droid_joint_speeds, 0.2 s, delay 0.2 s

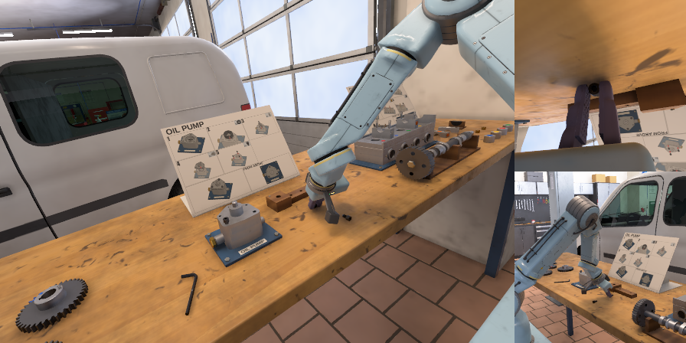R joints 28 42 51 125 -114 47 99, 554 50 16, 49 -11 -87, 22 98 0, 12. Torso joints 480. Base. Camera 109 434 351, 83 -43 -35, -50 -85 -16

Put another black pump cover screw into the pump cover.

[0.30, 0.09, 0.55, -0.50, 1.60, -0.19, -0.83, 1.00, 0.000, 0.000, 0.000, 0.00]
